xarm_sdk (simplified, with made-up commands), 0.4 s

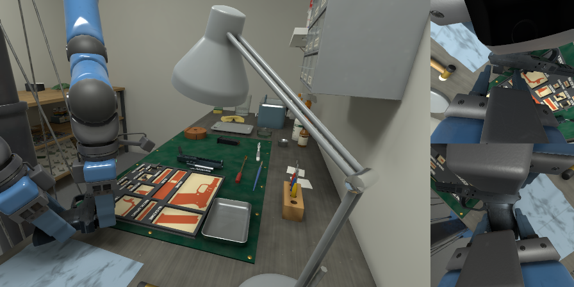R 400 -258 65, 26 38 -89, 82 -57 0, 55. L 462 -207 72, 1 0 -100, -61 79 -1, 49. Base. Camera 765 -539 374, -23 91 -34, 96 26 5
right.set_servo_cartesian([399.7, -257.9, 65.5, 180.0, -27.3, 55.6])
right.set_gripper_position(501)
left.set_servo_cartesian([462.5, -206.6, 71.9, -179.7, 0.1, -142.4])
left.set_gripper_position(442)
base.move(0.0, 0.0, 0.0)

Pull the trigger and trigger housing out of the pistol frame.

right.set_servo_cartesian([399.5, -257.9, 66.0, 180.0, -27.4, 55.6])
right.set_gripper_position(412)
left.set_servo_cartesian([461.0, -204.7, 84.4, -179.6, -0.1, -142.4])
left.set_gripper_position(441)
base.move(0.0, -0.2, 0.0)
